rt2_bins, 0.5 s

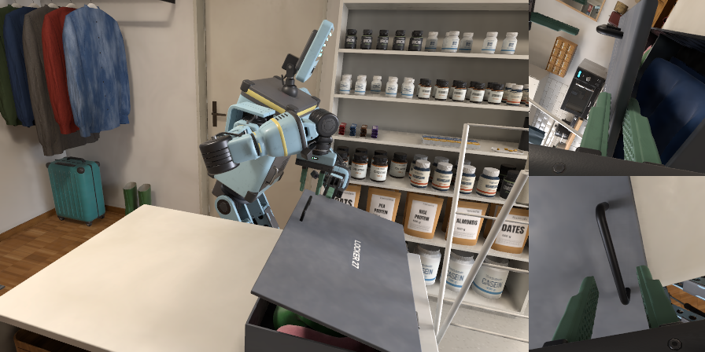R 340 -427 1067, -10 -2 -99, -99 -11 10, 38. L 359 -254 970, 12 -99 0, -23 -3 -97, 14. Base. Camera 610 -1385 1467, -38 86 -35, 91 42 4

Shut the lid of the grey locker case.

0 126 128 96 128 129 128 185 128 128 128 128 128 128 225 128 128 128
